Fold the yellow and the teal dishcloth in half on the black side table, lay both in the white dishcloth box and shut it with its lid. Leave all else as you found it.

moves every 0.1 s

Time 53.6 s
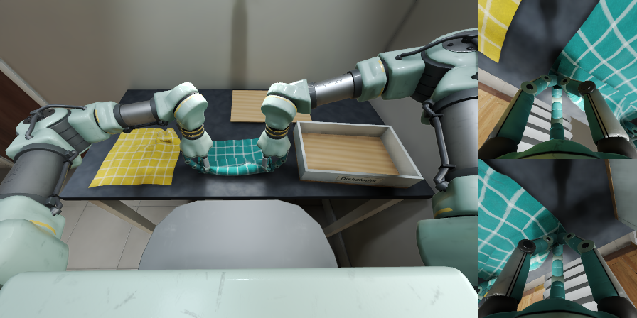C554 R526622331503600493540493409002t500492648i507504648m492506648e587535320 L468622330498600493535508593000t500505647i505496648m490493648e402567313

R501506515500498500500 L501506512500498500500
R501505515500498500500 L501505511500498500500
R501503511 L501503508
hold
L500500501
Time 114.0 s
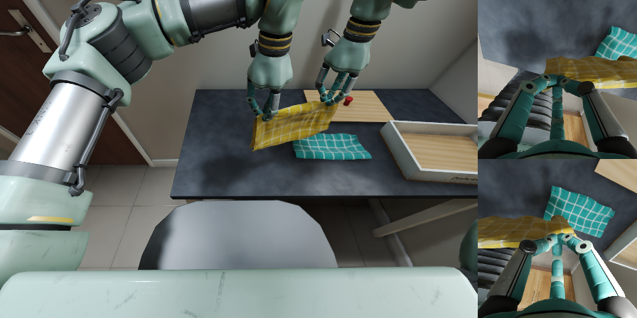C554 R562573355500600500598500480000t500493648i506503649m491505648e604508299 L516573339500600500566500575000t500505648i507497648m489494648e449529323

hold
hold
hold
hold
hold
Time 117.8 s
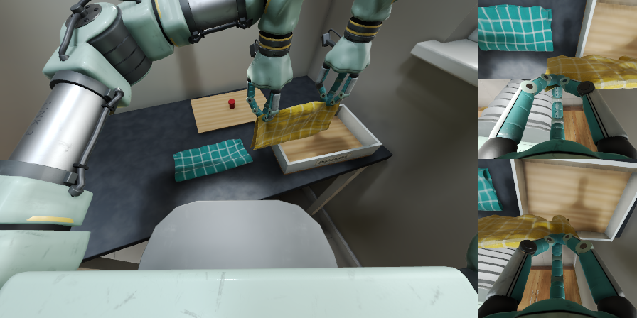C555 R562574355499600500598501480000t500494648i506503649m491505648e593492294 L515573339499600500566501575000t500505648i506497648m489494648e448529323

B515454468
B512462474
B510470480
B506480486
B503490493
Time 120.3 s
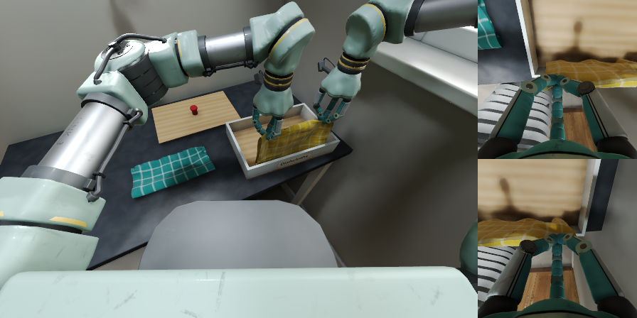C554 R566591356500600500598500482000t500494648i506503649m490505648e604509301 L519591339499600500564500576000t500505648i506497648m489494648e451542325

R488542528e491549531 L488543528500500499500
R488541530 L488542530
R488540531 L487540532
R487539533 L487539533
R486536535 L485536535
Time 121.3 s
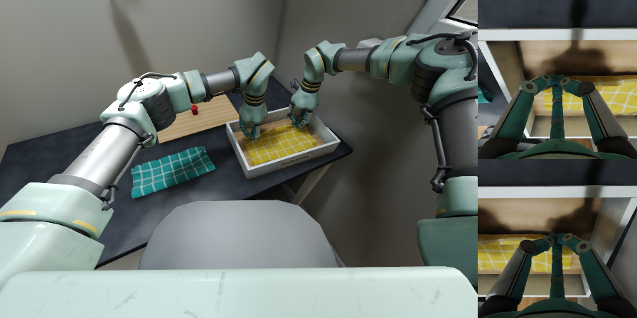C555 R557619380500600499598500483000t500494648i506503649m490505648e586536320 L511619363500600500564500577000t500505648i506497648m489494648e451558325

R494507512 L494507512
hold
hold
hold
hold
hold
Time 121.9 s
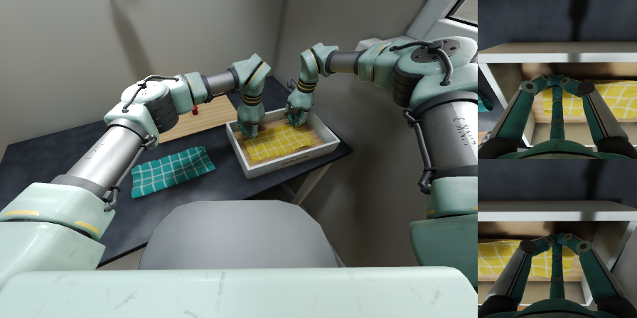C555 R556621384500600500598500483000t500494648i506503649m490505648e582539322 L510621367500600500564500576000t500505648i506497648m489494648e452559325

hold
L498499499
hold
R498498498
L498498499
hold
R499498499
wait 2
Rt500512493i484491489m516491490 Lt500489493i486507490m515508491
Rt500501496i496498494m506497494 Lt500500497i496501495m506503495
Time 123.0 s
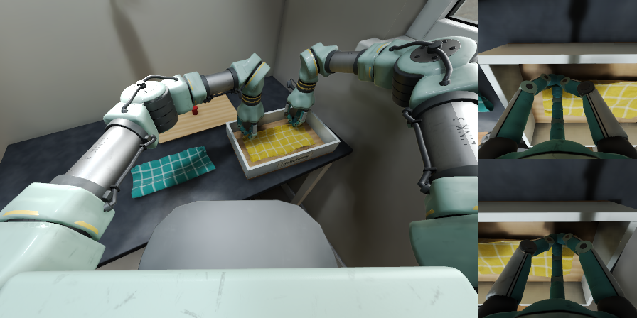C555 R555621384500600500598500483000t500494648i506503649m490505648e582539322 L509621367500600500564500576000t500505648i506497648m489494648e452559325

Rt500489499i509505498m495504498 L499499498t500512499i508495498m495497498
Rt500485500i513509499m491506499 Lt500516500i512492500m492495500
Rt500486500i514509500m489507500 Lt500515501i512492501m490494501
Rt500493500i508505501m493504501 Lt500507500i507495501m494496501
Rt500498500i503502500 Li503498500
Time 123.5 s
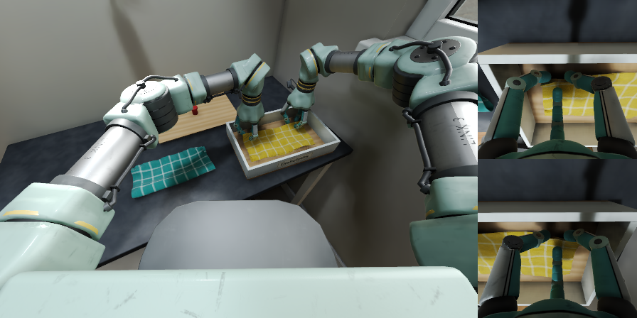C555 R555621384500600500598500482026t500478646i518510646m482510646e582539322 L509621367500600500564500576026t500522647i518490646m482490647e452559325

hold
Lm501500500
Rm501500500
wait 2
R500489497 L499489498
R500478496 L500478496
R501461493 L501462494
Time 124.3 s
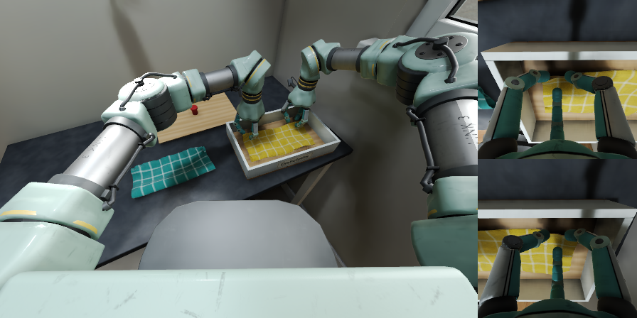C555 R555618383500600500598500483028t500477647i519511646m481511647e583537321 L509618366500600500564500576028t500522646i519489646m481489647e452557325

R502449491 L502449491
R503440488 L503440489
R503438487 L503438487e503464500
R503446487 L503446487
R502457489 L502457489
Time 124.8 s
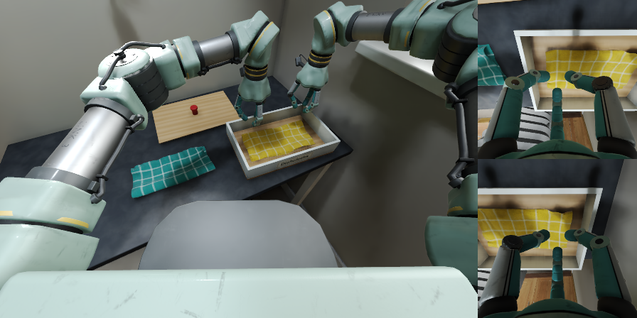C554 R557597380500600500598500483028t500477647i519511646m481511647e586524317 L511597363500600501564499576028t500522646i519489646m481489647e451544325

R501473492 L501473492
hold
hold
hold
R500498499
hold
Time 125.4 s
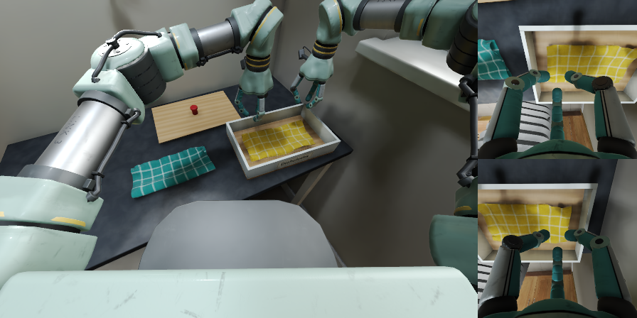C555 R557592378500600500598500483028t500477647i519511646m481511647e587520315 L511592362500600500564500576028t500522646i519489646m481489647e451540325

hold
R490498493t500496500i504502500m496502500 L490499493t500504500i504498500m496498500
R479498487t500492500i507504500m492504500 L480499487t500508500i507496500m492496500
R463498477 L464499477
R451498470 L451498469
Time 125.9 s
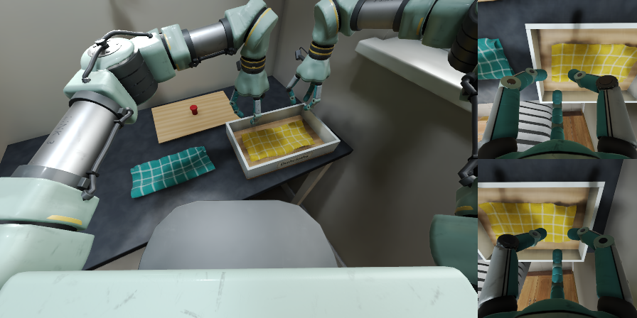C555 R552592376500600500598500482041t500471647i524514646m475514647e587519315 L507592359500600500565500576041t500529646i525486646m475486647e444540325

R442498464 L442498462
R438498461 L437499459e430508490
R436499460 L436499458e431510486
R435499460 L436499458
R435499460 L436499457
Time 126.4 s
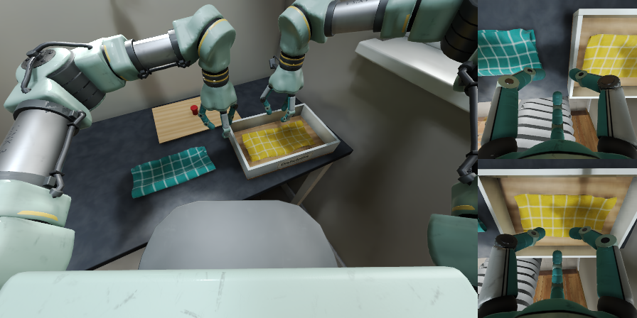C554 R530592362500600500598500483045t500470647i526515646m473515647e581515316 L484592344501600501564499576045t500530646i526485646m473485647e418543321

R435499459 L436499457
R435499459500501500500 L436499457499499501500
R435499459500502500500e456495506 L436500457499497501500
R436500460500506500500e452495505 L436500457499493501500
R438501460500510500500 L438501458499488500500
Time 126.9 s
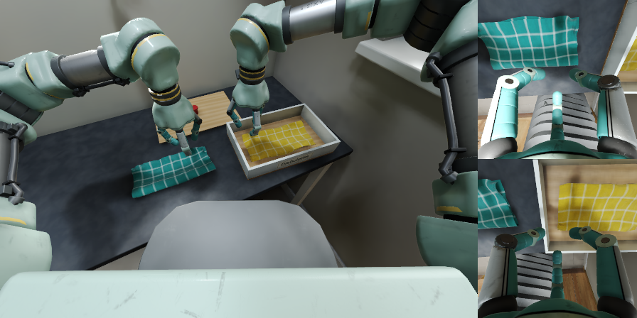C554 R505592347500600500598500480045t500470647i526515646m473515647e566512318 L459592328500600501562499578045t500530646i526485646m473485647e393545309

R444503464500515500500 L445502463500483500500
R453504470500518501500 L454504468500479500500
R465505477500520501500 L466505476500477501500
R475505483500521501500 L475505482499475501500
R481505486500522501500 L481505486499475501500
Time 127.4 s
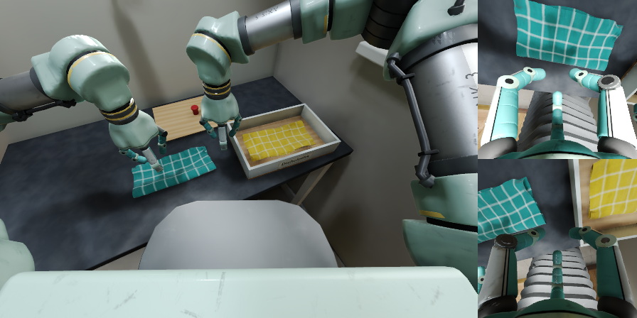C554 R487594336501600500591500459045t500470647i526515646m473515647e552512319 L442594317500600501540499592045t500530646i526485646m473485647e377548295

R483505488500522501500 L483504487499474500500
R483505488500522500500 L484504487500474500500
R483505488500522500500 L484504487500474500500
R484505488500522500500 L484505488500475500500
R484505489500522500500 L484505488500475500500
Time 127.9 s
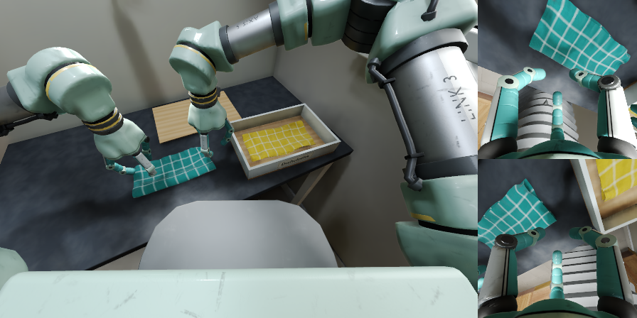C554 R480596332500600500575500434045t500470647i526515646m473515647e545513319 L435596312500600500506500600045t500530646i526485646m473485647e371551287

R484505489500522500500 L484505489500475500500
R484504489500522500500 L485504488500475501500
R484504488500522500500 L484504488500475501500
R485504489500521501500 L485504489500476501500
R487504490500518501500 L487504490500479500500
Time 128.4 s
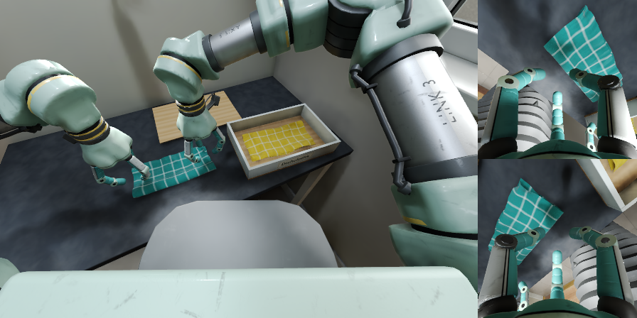C554 R473598328501600500552500415045t500470647i526515646m473515647e539515319 L428599308500600500473500596045t500530646i526485646m473485647e366553280

R490503493500514501500 L491503492500484500500
R494501495500509500500 L495501495500490500500
hold
hold
hold
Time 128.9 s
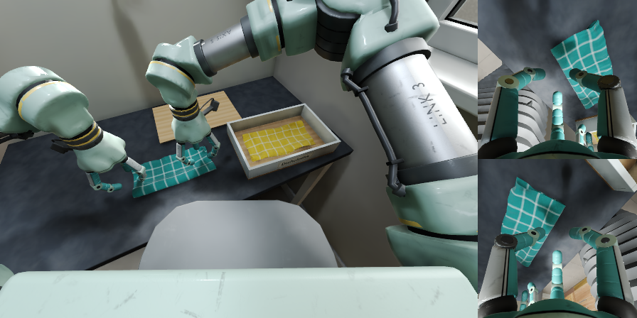C554 R471599326500600500541500409045t500470647i526515646m473515647e536516319 L426600306500600500459500591045t500530646i526485646m473485647e365554276

hold
hold
hold
R502499499 L502498499
R503499499 L503499499
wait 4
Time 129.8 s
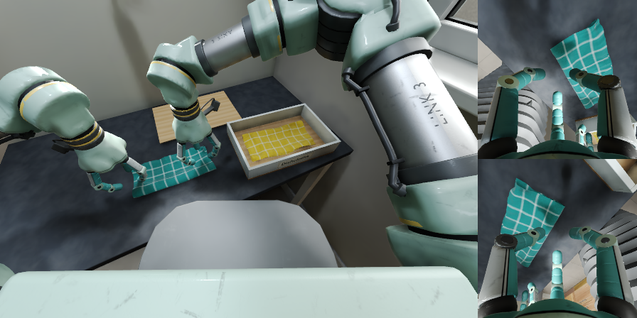C554 R471600326500600500541500409045t500470647i526515646m473515647e537516319 L426600306500600500459500591045t500530646i526485646m473485647e365554277

R501506500 L501506499
R501515501500499500500 L501514500500499500500
R501528502 L500527501
R500538503501498500500 L500537502
R500545503 L500544502500499500500
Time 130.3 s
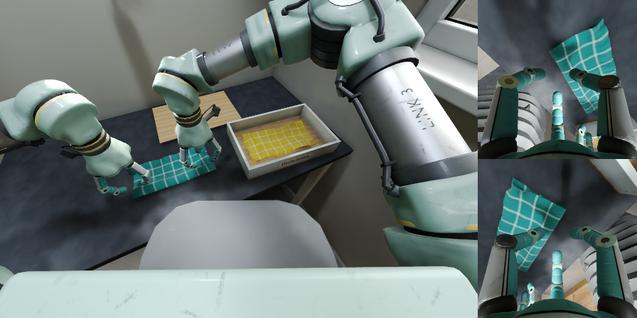C554 R471605327500600500542499409045t500470647i526515646m473515647e536520321 L426605307500600500458500591045t500530646i526485646m473485647e365558276

R500547502 L501546502
R500543501500499501500 L501542501501499500500
R501535500 L501535500
R501526499 L501526499
R501518499 L501518499
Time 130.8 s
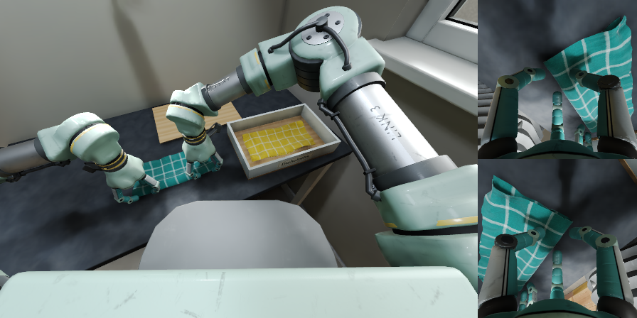C554 R471622328500600500543500410045t500470647i526515646m473515647e534531323 L426623308500600500457500590045t500530646i526485646m473485647e365565274

R501511499 L501510499
hold
hold
hold
hold
Rt500505500i496498500m505497500 Lt500495500i496502500m505503500
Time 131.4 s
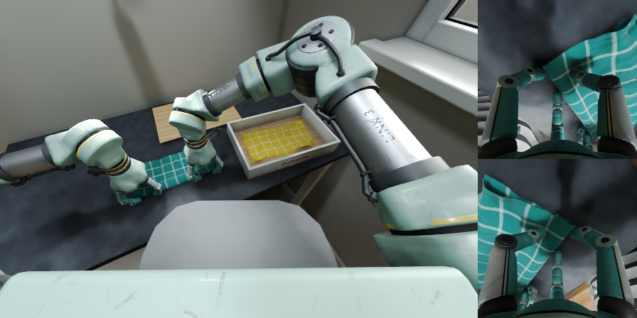C554 R471626328500600500543500410045t500470647i526515646m473515647e533533324 L426625308500600500457500590045t500530646i526485646m474485647e365567274

hold
Rt500505500i496498500m505497500 Lt500495500i496502500
Rt500505500i496497500m505497500 Lt500495500i496503500m505503500
Rt500505500i496497500m505497500 Lt500495500i496503500m505503500
Rt500505500i496497500m505497500 Lt500495500i496503500m505503500
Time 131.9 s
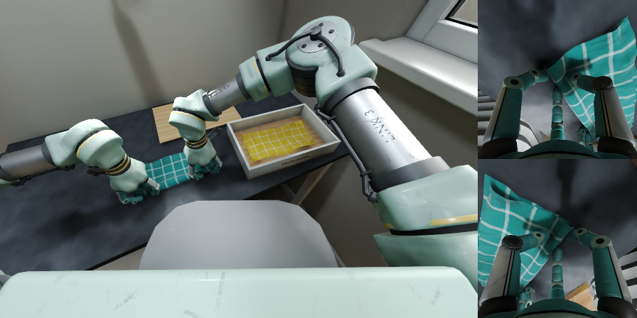C554 R471626328500600500543500410028t500478647i520511647m481511647e533533323 L426625308500600500457500590028t500521646i520489647m481489647e365567274

Rt500505500i496498500m505497500 Lt500495500i496502500m505503500
Rt500505500i496498500m505497500 Lt500495500i496502500m505503500
Rt500505500i496498500m505497500 Lt500495500i496502500m505503500
Rt500506500i496497500m505497500 Lt500495500i496503500m505503499
Rt500506500i496497500m506497500 Lt500495500i496503500m506503499
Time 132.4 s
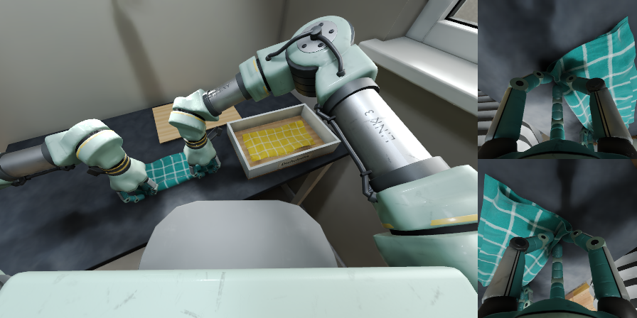C554 R471625328500600500543500410014t500486647i514508647m488507647e533533323 L426625308500600500457500590014t500514647i514492647m488493647e365567274

Rt500506500i495497500m506497500 Lt500495500i495503500m505503500
Rt500506500i495497500m506497499 Lt500495500i495503500m504503500
Rt500506500i495497500m506496499 Lt500495500i495503500m505503500
Rt500507499i494497499m506496499 Lt500494499i494503499m506504499
Rt500502499i493496499m507495499 Lt500494499i494503499m507504499
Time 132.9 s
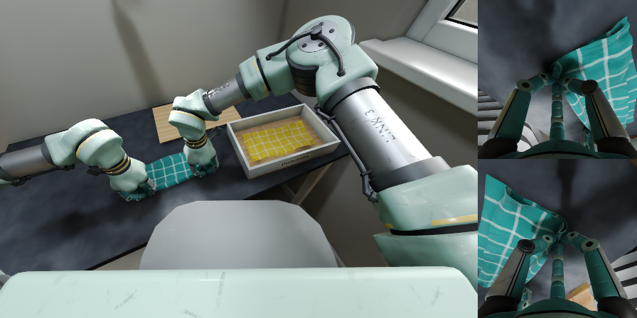C554 R471625328500600500543500410006t500490649i511507648m492506649e533533324 L426625308500600500457500590004t500509648i510494648m491495648e365567274

Rt500504498i496497498m504496498 Li494504499m503502498
Rt500510496i491494495m510493494 Lt500498499i493504499
Rt500515493i486491491m515490490 Lt500493497i492505496m510506495
Rt500517492i483489489m518488487 Lt500489494i487508491m514509492
Lt500485492i483510488m518511489
Ri488490491
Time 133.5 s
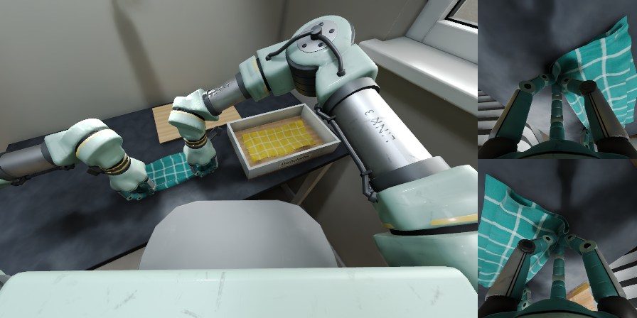C554 R471625328500600500543500410001t500491648i505506646m494507649e533533324 L426625308500600500457500590001t500508648i508494649m494495648e365567274

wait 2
R501494500 L499494500
R500488502 L499488502
R499479504 L498478504
R498472506 L498472505
R499471506 L498471505
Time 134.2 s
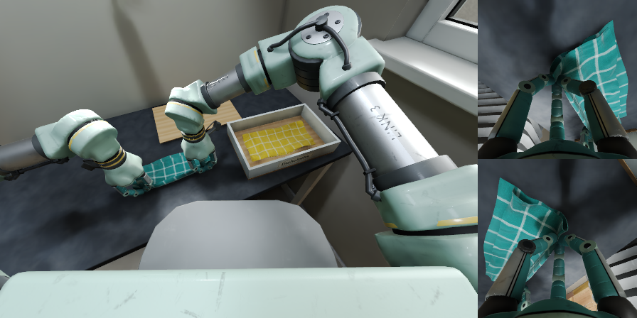C554 R470619329500600500543500410001t500491648i505506646m494508649e533530323 L425619309500600501457500590000t500507647i508494648m495496647e365564274

R499474505 L498475504
L499483503
R500490501 L499490501
hold
hold
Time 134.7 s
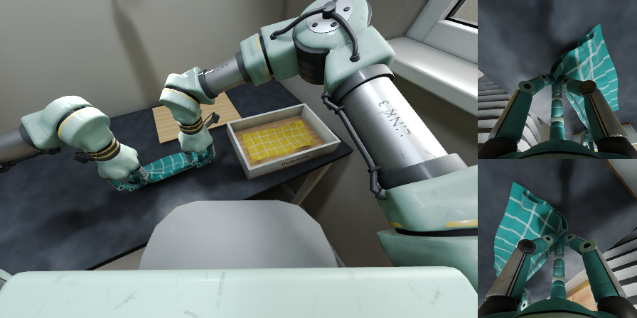C554 R469614330500600500543500410001t500491648i505506646m494508649e534526322 L425614310500600500457500590000t500507647i508494648m495496647e365561275

hold
hold
R501489501 L500489501
R499477504 L499477504
R498459508 L497459508
R496446510 L496445510
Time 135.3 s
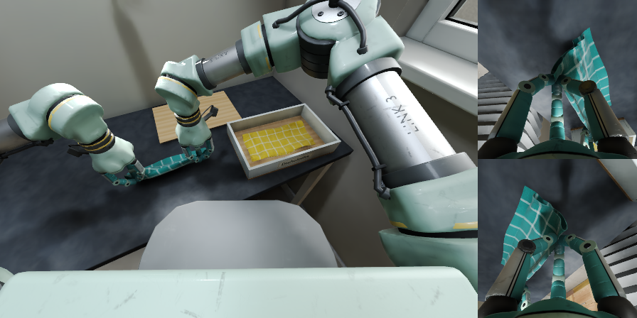C554 R469607332500600500543500410001t500491648i505506646m494508649e534523321 L424607312500600500457500590000t500507647i508494648m495496647e365559276

R496435513 L495435512
R497430514 L497430514
R505430518 L505430518
R515433522500501500500 L515433523
R531443527 L530443528500501500500
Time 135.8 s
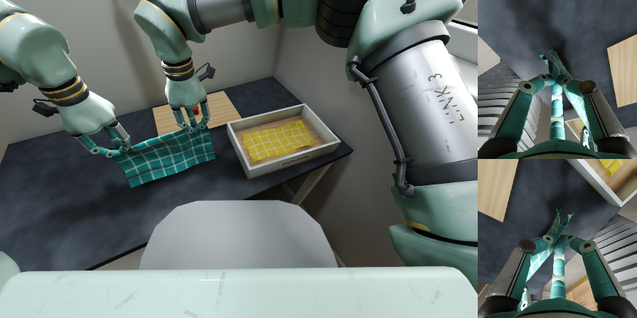C554 R470582339500600500543500410001t500491648i505506646m494508649e535510316 L425582319500600501457500590000t500507647i508494648m495496647e368546282

R544455531 L543454532
R556469533500502500500 L554469534500502500500
R562481533 L561481535500502501500
R566491532500502500500 L565491535500502501500
R568496531500502500500 L566496534500502500500
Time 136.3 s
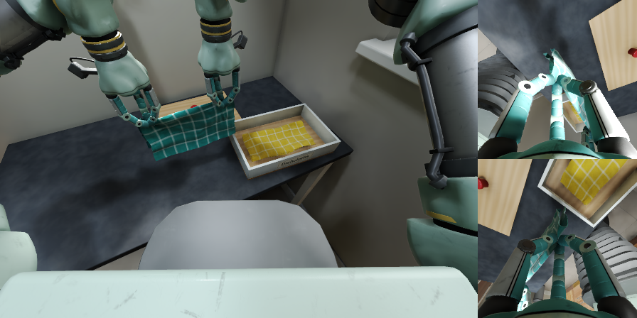C554 R491572352499600500541500409001t500491648i505506646m494508649e549504315 L446571333500600500460500591000t500507647i508494648m495496647e385537301

R569499531 L567500534
R568500531501502500500 L567501533501502500500
R568501531501502499500 L568502533501502500500
R569501531 L568502533501502500500
R569501531500502499500 L568502534e570499528
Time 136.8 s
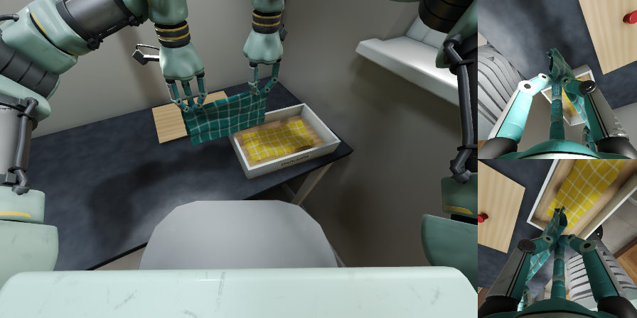C554 R514572363500600500539500408001t500491648i505506646m494508649e566506315 L469572345500600500462500592000t500507647i508494648m495496647e408534316

R569501531500502500500 L567502534501502500500e572501524
R568501531500502500500 L567502534e574499519
R568501530500502500500 L566502533501502500500
R566500530500502500500 L565502533501502500500
R564500528 L562502531
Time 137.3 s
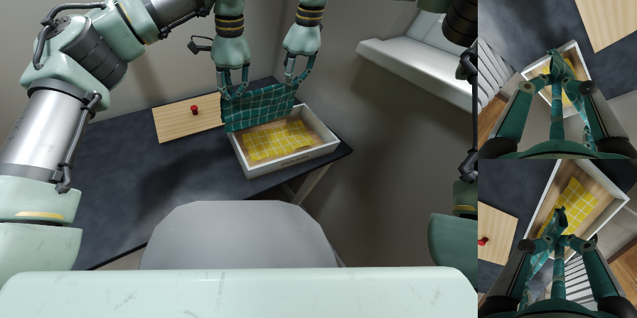C555 R542573377499600500536500407001t500491648i505506646m494508649e576510315 L497572359499600499464500593000t500507647i508494648m495496647e436532324

R554500524501502499500 L552502527
R542500518 L541501521501501499500
R526499511 L524501513
hold
L502500502
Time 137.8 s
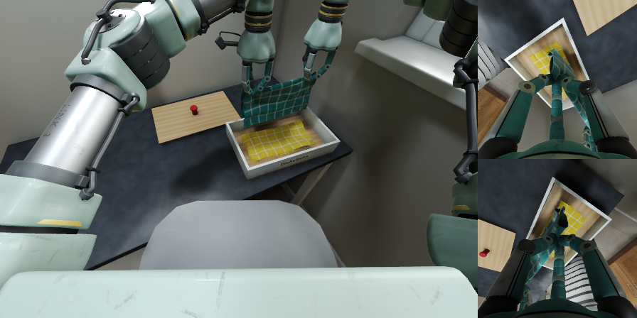C555 R555573383500600500535501406001t500491648i505506646m494508649e578513316 L510573366500600500465500594000t500507647i508494648m495496647e456530323

hold
R500499498500500500500
R500499498
hold
hold
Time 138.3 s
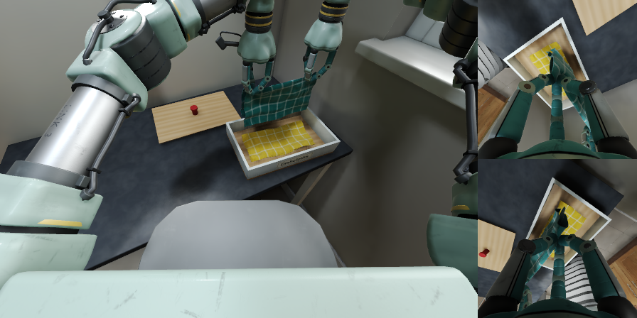C555 R556573383500600500535500406001t500491648i505506646m494508649e579513316 L510573366500600500465500594000t500507647i508494648m495496647e456530323

hold
hold
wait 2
R498506501 L498507501
R497515504 L497515504
R496524508 L496525507
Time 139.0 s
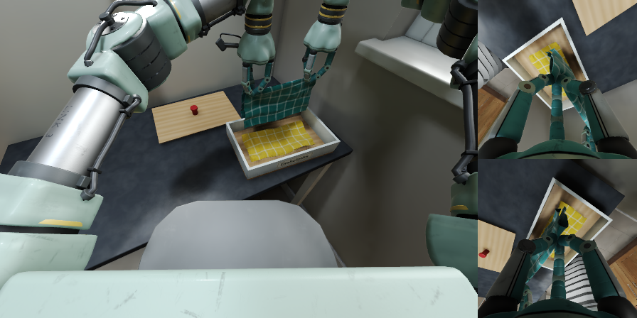C554 R556575384500600500535500406001t500491648i505506646m494508649e578515316 L510575367500600500465500594000t500507647i508494648m495496647e456532323

R497529508 L496529508
R499530501 L498531501
R503529491 L501529491
R506526481 L505526480
R508523476 L507523476
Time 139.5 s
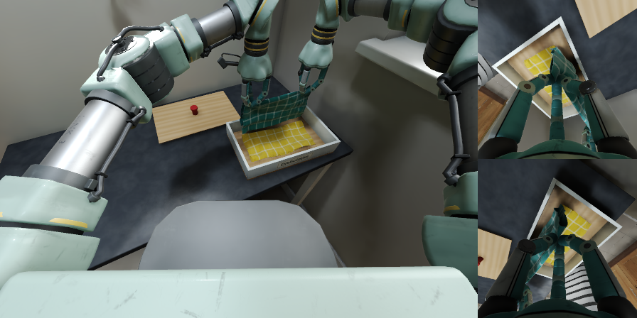C555 R556587384500600500535500406001t500491648i505506646m494508649e581520317 L510586367500600500465500594000t500507647i508494648m495496647e454540324

R505521482 L505522483
R501521494 L500521495
R496518507 L495519508
R493515515 L492515515
R493508513 L493509513
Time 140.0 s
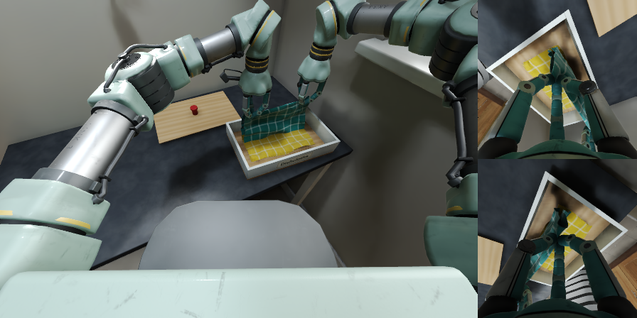C555 R557595383500600500535500406001t500491648i505506646m494508649e584524318 L511595366500600500465500594000t500507647i508494648m495496647e453546325

hold
hold
R499498499
hold
hold
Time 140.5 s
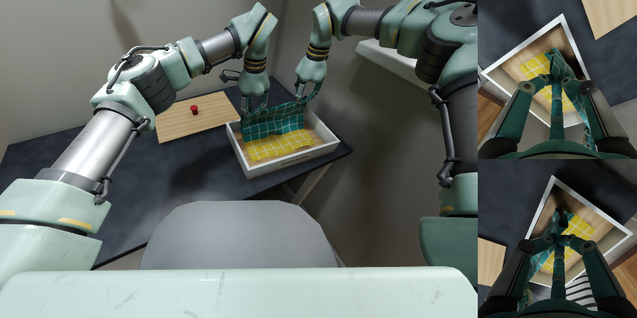C554 R556596385500600500535500406001t500491648i505506646m494508649e582526319 L510596368500600500465500594000t500507647i508494648m495496647e454546325

hold
hold
hold
hold
R498491502 L497491502
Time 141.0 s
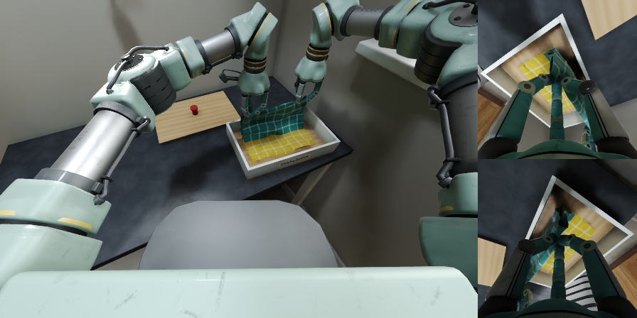C555 R556596385500600500535500406001t500491648i505506646m494508649e582526319 L510596368500600500465500594000t500507647i508494648m495496647e454546325

R497484506 L496484506
R495478511 L494478511
R494478512 L493479512
R496490506 L495490507
R499503497 L499503498e504508500
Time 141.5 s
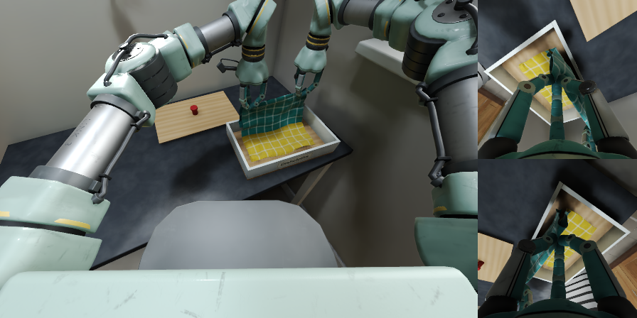C555 R554590389500600500535500406001t500491648i505506646m494508649e576525321 L509590371500600500465500594000t500507647i508494648m495496647e456541325

R505511486 L503511486
R508511477e524496492 L507512477
R509508472 L508509473
R508506472 L508506473
R506504479 L505504480
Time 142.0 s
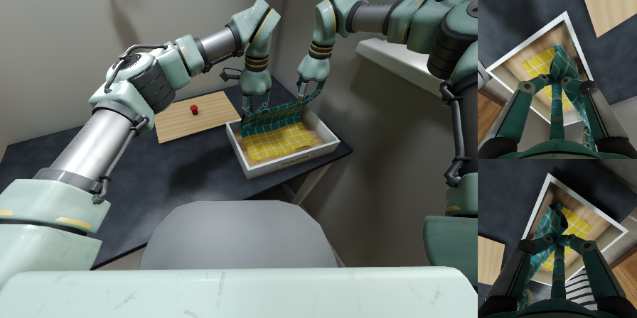C555 R557594383500600500535500406001t500491648i505506646m494508649e585522317 L511594366500600500465500594000t500507647i508494648m495496647e453546325

L502502488
hold
hold
hold
hold
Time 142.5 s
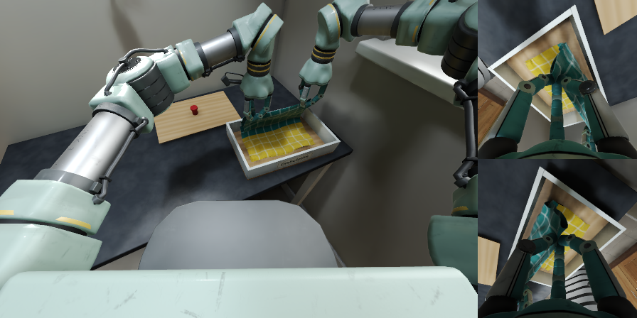C555 R558595379500600500535500406001t500491648i505506646m494508649e588522316 L512595362500600500465500594000t500507647i508494648m495496647e452547325

hold
R502499492 L502499492
R504499485 L504499485
R507499478 L507499478
R508498474 L508499474
R509498473 L508499473
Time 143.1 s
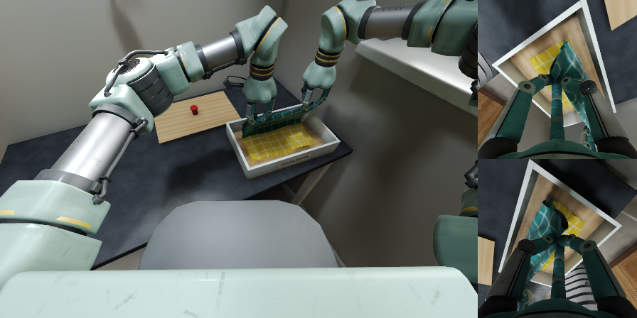C555 R560595374500600500535501406001t500491648i505506646m495508649e593520313 L514595357500600500465500594000t500507647i508494648m495496647e452548325

R508499475 L507499475
R505499482 L504499482
hold
L500499495
hold
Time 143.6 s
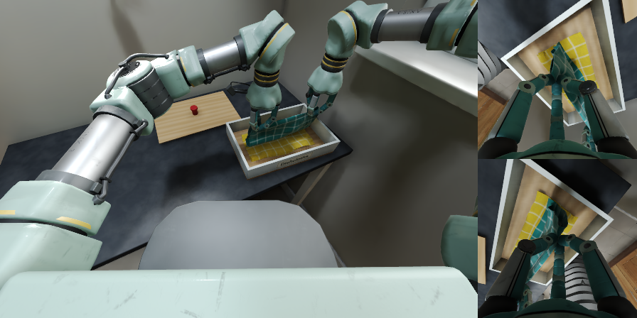C554 R562595368500600500535501406001t500491648i505506646m494508649e598519309 L516595351500600500465500594000t500507647i508494648m495496647e451549326

hold
hold
hold
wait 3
R497501506 L496501506
R494504514 L493504514
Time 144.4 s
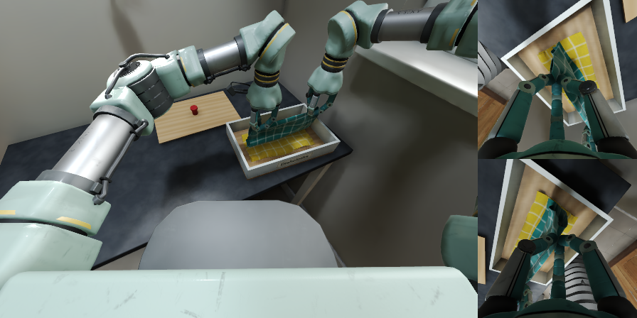C554 R562595368500600500535500406001t500491648i505506646m494508649e598519309 L516595351500600500465500594000t500507647i508494648m495496647e451549326

R491505522 L490504523
R489503527 L488503528
R488500528 L488501529
R489499526 L488500526
R492499518 L491499518
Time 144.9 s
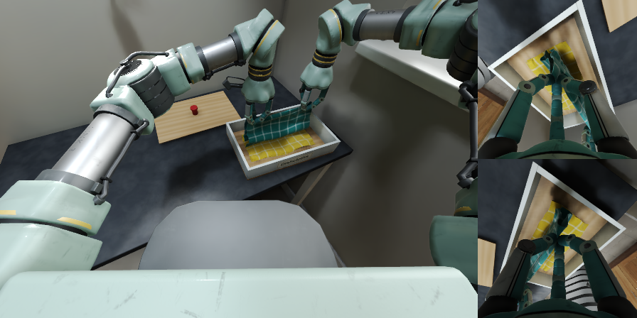C555 R558597378500600500535500406001t500491648i505506646m495508649e589523315 L512597361500600500465500594000t500507647i508494648m495496647e452548325

R495499509
hold
hold
R499498499
hold
